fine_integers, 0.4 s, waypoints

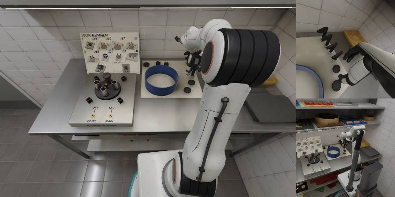R 650 -218 145, -1 2 -100, 44 -90 -2, 68, tips 22 22 177, 34 111 178, 9 111 178, -14 57 94, -30 55 84. Base. Camera 16 148 711, 60 -6 -80, -10 -100 0
65008,-21754,14514,-30417,-7009,127,6777,2171,2190,17674,3393,11094,17838,906,11100,17802,-1373,5683,9406,-3046,5520,8435,0,0,0

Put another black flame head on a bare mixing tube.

65610,-23858,6839,-30809,-5997,-52,6798,2172,2171,17674,3326,11157,17839,901,11030,17795,-1377,5690,9413,-3019,5511,8428,5,21,-1
